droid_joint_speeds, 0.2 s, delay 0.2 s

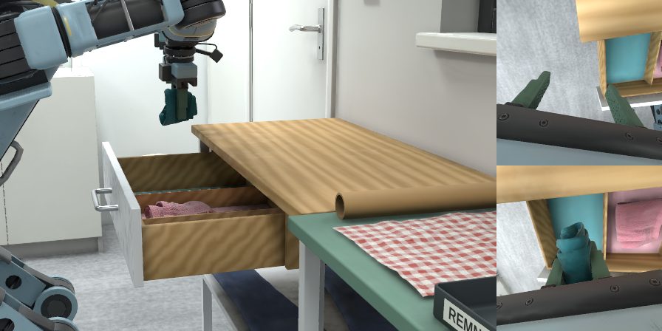R joints 139 -6 -100 87 106 -71 82, 427 149 848, -1 16 -99, 15 -98 -16, 27. L joints 124 70 -72 115 97 -105 25, 452 368 906, 0 0 -100, -35 -94 0, 84. Torso joints 285. Base. Camera 166 -1429 1085, 25 94 -22, 97 -26 0

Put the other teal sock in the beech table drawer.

[-0.38, -0.17, -0.35, -0.09, -0.36, 0.34, 0.16, 0.76, -0.02, 0.00, -0.01, 0.00, -0.01, 0.02, 0.00, 0.23, 0.007, 0.000, 0.000, 0.00]
